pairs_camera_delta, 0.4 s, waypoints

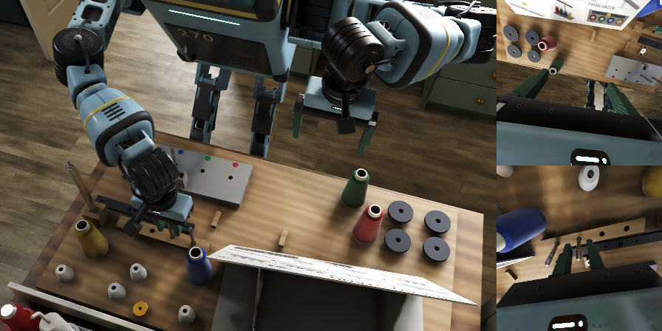R -169 134 999, 0 58 81, -95 -25 18, 28. L 148 -50 850, -2 58 82, -96 -24 15, 110. Base. Camera 966, 0 -58 -81

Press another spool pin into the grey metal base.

R: position x=+0 y=+1 z=+1 grip=-28 | base forward=+0 left=+0 turn_left=+0.0
